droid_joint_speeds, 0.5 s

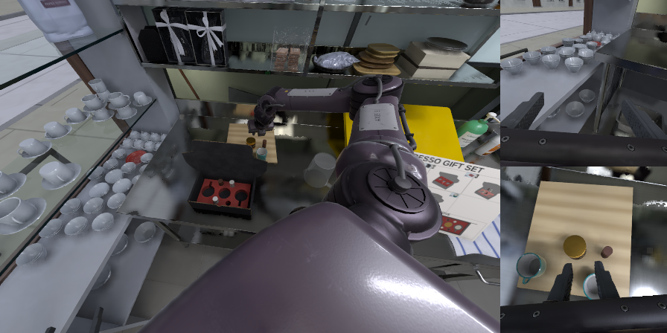R joints 90 72 -110 85 -47 -20 -48, 568 -515 1019, 43 -27 -86, -53 -85 0, 30. L joints -40 57 -13 93 21 25 -135, 407 372 909, 90 -33 -29, -35 -94 -4, 110. Torso joints 874. Base. Head -42 52. Camera 110 -50 1578, 46 -41 -79, -67 -74 0

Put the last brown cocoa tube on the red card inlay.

[-0.33, -0.31, -0.03, -0.75, 0.16, 0.38, 0.04, 0.73, 0.00, 0.00, 0.00, 0.00, 0.00, 0.00, 0.00, 0.00, 0.000, 0.000, 0.000, 0.000, 0.00, 0.00]
